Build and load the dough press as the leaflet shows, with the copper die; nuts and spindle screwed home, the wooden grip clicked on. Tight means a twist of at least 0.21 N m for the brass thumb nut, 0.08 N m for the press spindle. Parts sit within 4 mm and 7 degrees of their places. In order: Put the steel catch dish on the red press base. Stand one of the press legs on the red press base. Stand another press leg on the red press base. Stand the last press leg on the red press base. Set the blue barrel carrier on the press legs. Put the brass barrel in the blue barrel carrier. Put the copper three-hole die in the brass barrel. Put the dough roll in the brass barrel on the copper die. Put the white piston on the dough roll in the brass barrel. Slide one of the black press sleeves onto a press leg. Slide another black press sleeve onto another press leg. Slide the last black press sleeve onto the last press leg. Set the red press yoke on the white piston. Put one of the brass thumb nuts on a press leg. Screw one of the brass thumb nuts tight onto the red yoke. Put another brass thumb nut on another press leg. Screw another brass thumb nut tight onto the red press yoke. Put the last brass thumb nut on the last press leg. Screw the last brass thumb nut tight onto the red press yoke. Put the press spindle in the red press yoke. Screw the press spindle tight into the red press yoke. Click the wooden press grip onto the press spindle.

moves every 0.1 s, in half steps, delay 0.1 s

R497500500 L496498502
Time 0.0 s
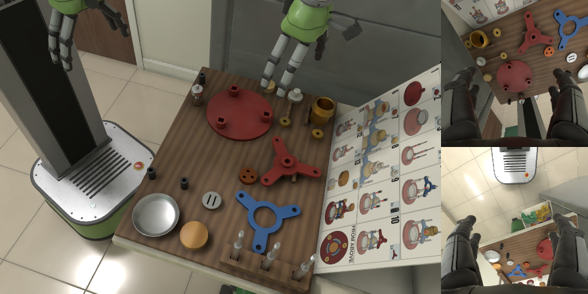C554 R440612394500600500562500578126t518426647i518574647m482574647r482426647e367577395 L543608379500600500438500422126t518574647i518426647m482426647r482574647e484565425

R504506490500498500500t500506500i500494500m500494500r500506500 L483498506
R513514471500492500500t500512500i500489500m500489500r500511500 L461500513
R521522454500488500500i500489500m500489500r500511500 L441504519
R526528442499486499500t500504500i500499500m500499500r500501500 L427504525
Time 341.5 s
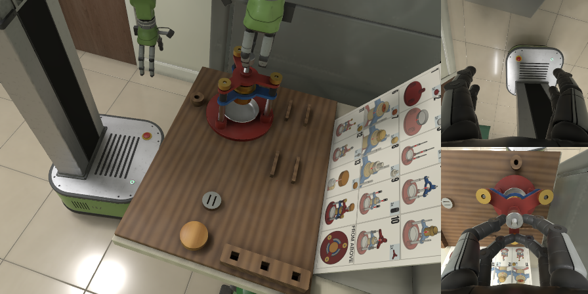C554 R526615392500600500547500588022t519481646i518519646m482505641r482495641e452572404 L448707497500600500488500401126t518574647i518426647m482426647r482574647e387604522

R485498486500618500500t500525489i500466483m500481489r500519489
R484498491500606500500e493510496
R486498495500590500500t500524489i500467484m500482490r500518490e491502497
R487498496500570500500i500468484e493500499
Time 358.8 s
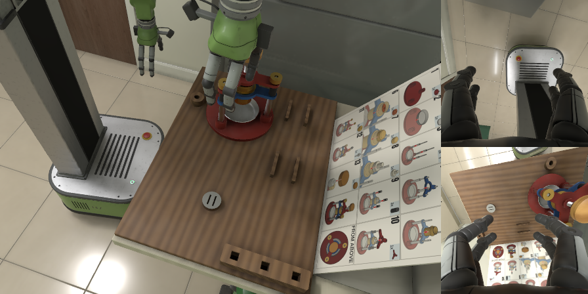C554 R511603358501600500542500591070t519457646i518543646m482543647r482458647e444560392 L448707497500600500488500401126t518574647i518426647m482426647r482574647e387603522

done
